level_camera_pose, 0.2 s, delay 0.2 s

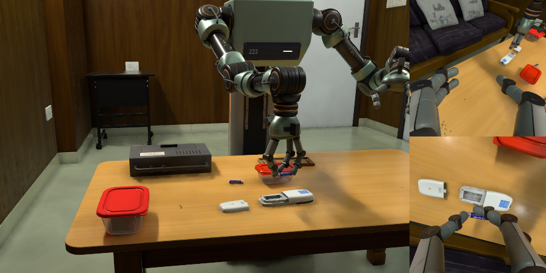R 205 321 918, 0 100 0, 87 0 50, 23, tips 0 -26 145, 12 0 143, -12 29 147. L 558 176 1076, -43 56 -71, -86 0 51, 68, tips 0 43 146, 12 -42 147, -12 -43 147. Base. Camera 420, 0 24 97, 100 0 0
R551580479500600500587500550023t500500500i500500500m500500500 L640544519457556429414500551068t500500500i500500500m500500500 B500500500

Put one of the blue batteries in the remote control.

R552580479500600500587500550008t500508498m500487497 L640544519458556429414500551068 B500512465
